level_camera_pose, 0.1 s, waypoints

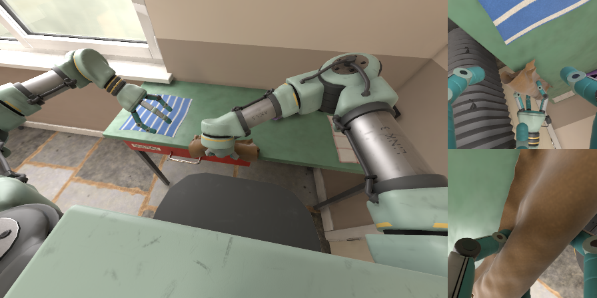R 1 499 337, 7 91 42, -14 42 -90, 56, tips 0 -22 149, 36 24 147, -36 24 147. L -226 399 399, 64 76 -11, 16 0 99, 103, tips 0 60 147, 51 -30 147, -51 -30 147. Base. Head 10 56. Camera 1247, 0 83 56, 100 0 0
R500625334507591542486542410056t500500500i500500500m500500500 L444600350564576489516500599103t500500500i500500500m500500500 B500500500 E500500

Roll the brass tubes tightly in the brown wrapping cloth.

R500625334507591541486541410040t500512498i500497500m500496499 L443600350563577489516500599102 E498500
